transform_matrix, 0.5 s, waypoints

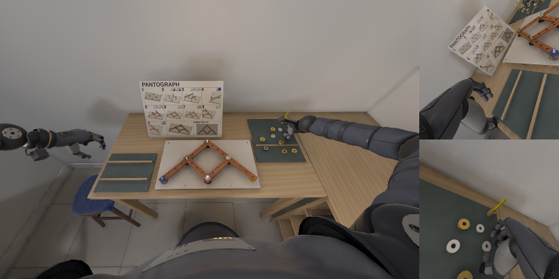R 563 -525 16, 0 0 -100, 86 -51 0, 20, tips 17 22 106, 17 72 108, 6 44 74, -10 40 66, -22 39 59. L 502 412 151, 0 0 -100, -74 68 0, 41, tips 15 -19 124, 24 -75 125, 6 -75 125, -10 -40 65, -21 -39 59. Base. Head -9 53. Camera 124 -11 641, 60 -9 -80, -15 -99 0
right matrix: 0.514 0.858 -0.002 0.563 0.858 -0.514 0.002 -0.525 0.001 -0.003 -1.000 0.016; gripper: 0.020; thumb: 0.017 0.022 0.106; index: 0.017 0.072 0.108; middle: 0.006 0.044 0.074; ring: -0.010 0.040 0.066; little: -0.022 0.039 0.059
left matrix: -0.675 -0.737 0.000 0.502 -0.737 0.675 -0.004 0.412 0.003 -0.003 -1.000 0.151; gripper: 0.041; thumb: 0.015 -0.019 0.124; index: 0.024 -0.075 0.125; middle: 0.006 -0.075 0.125; ring: -0.010 -0.040 0.065; little: -0.021 -0.039 0.059
base: 0.000 0.000 0.000
head: -0.149 0.921

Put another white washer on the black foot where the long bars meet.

right matrix: 0.515 0.857 -0.001 0.563 0.857 -0.515 0.002 -0.524 0.001 -0.002 -1.000 0.006; gripper: 0.019; thumb: 0.017 0.024 0.106; index: 0.017 0.070 0.107; little: -0.021 0.039 0.059
left matrix: -0.675 -0.738 0.000 0.502 -0.738 0.675 -0.004 0.412 0.003 -0.003 -1.000 0.151
